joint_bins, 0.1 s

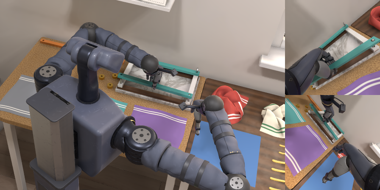R joints 94 83 -80 133 -86 63 -170, 405 -245 932, 0 0 -100, 74 67 0, 96, tips 15 -12 123, 21 106 124, 4 106 125, -13 107 122, -28 104 102. L joints 93 21 -92 109 57 -100 107, 520 41 873, 0 0 -100, -93 -37 0, 16, tips 15 -31 124, 21 -63 125, 4 -63 125, -12 -62 121, -28 -60 109. Torso joints 562. Base. Camera -675 -733 2144, 59 42 -69, 63 -77 8

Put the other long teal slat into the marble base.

128 128 128 128 128 128 128 255 128 128 128 128 128 128 128 128 128 128 128 128 128 128 128 128 128 128 129 128 128 129 3 128 128 128 128 128 128 128 128 128 128 128 128 128 128 128 128 128 128 128
